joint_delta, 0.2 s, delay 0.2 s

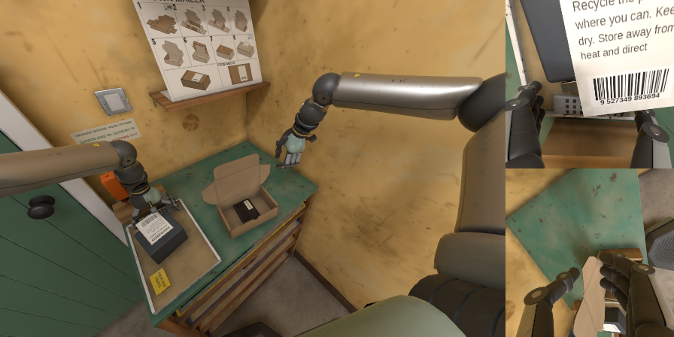R joints 124 51 -123 99 -61 16 -49, 618 -280 1050, 28 20 -94, -94 -12 -31, 30, tips 0 -25 145, 23 23 147, 0 23 147, -23 22 147. L joints 103 28 -125 79 -65 16 75, 614 239 884, 0 1 -100, -40 91 1, 126, tips 0 77 144, 23 -78 144, 0 -78 144, -23 -78 144. Torso joints 732. Base. Head -16 41. Camera 137 -24 1466, 72 -21 -66, -28 -96 0

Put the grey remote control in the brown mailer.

R500500500500500500500501t500500500i500500500m500500500r500500500 L499508499504509499486500t500510495i500494496m500493496r500493496 B500500500
